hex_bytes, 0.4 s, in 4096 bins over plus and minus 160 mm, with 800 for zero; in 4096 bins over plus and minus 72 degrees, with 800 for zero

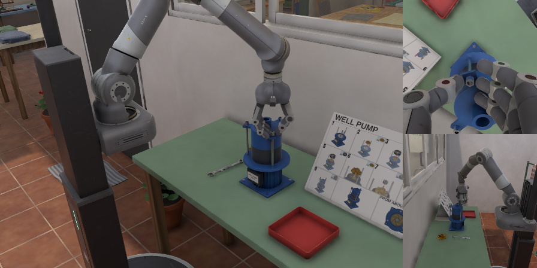R 192 628 1235, 0 100 0, -98 0 20, 18, tips 0 -22 176, 30 19 178, 0 20 178, -30 20 178. Camera 891, -4 45 89, 100 8 0

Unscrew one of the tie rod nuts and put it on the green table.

8028008038008007DAF3380083C80A8007C48068007B880A8007CC801
